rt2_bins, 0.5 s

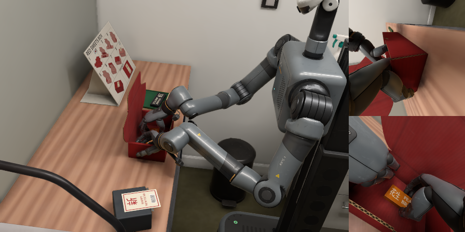R 591 -14 25, 0 0 -100, 100 1 0, 40, tips 17 19 123, 26 75 125, 6 75 124, -15 72 120. L 612 112 38, 77 5 -63, 0 100 9, 24, tips 17 -26 124, 25 -67 124, 6 -67 125, -14 -67 121. Base. Camera 389 1146 931, 8 -82 -56, -99 -14 6

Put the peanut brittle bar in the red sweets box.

0 128 128 127 128 128 128 130 127 119 129 128 135 128 128 133 128 128 131 127 128 128 128 128 128 128 191 128 128 128 128 128 128 128 128 128 128 128 128 128 128 128
